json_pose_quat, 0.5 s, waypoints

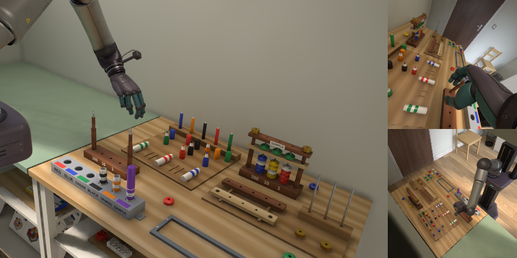R 555 35 182, 9 -16 -98, -24 -96 13, 35, tips 15 22 125, 24 72 125, 6 72 125, -10 41 66, -21 39 59. Base. Camera -161 -701 616, 75 51 -42, 60 -79 11
{"arm": {"position": [0.555, 0.035, 0.182], "rotation": [0.073, 0.989, -0.118, 0.054], "gripper": 0.035, "thumb": [0.015, 0.022, 0.125], "index": [0.024, 0.072, 0.125], "middle": [0.006, 0.072, 0.125], "ring": [-0.010, 0.041, 0.066], "little": [-0.021, 0.039, 0.059]}, "base": [0.000, 0.000, 0.000]}

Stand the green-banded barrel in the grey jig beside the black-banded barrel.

{"arm": {"position": [0.633, 0.063, 0.059], "rotation": [-0.002, 0.981, -0.017, -0.194], "middle": [0.006, 0.071, 0.125], "ring": [-0.010, 0.041, 0.065]}}
